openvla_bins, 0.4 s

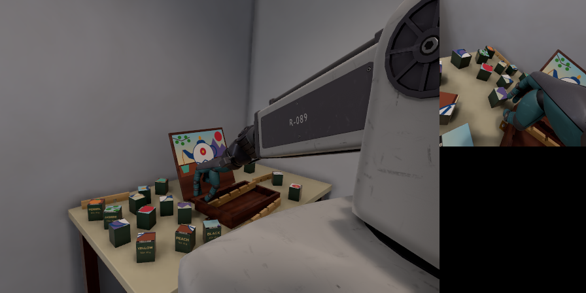R -51 143 721, -22 95 24, -77 -32 56, 22, tips 15 29 122, 24 66 123, 6 66 123, -8 32 78, -18 32 70. Base. Camera 390, 4 -97 -22

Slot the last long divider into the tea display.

200 133 149 147 124 142 61 128 128 128 128 128 128 128 128 128 128 128 128 128 128 128 128 128 128
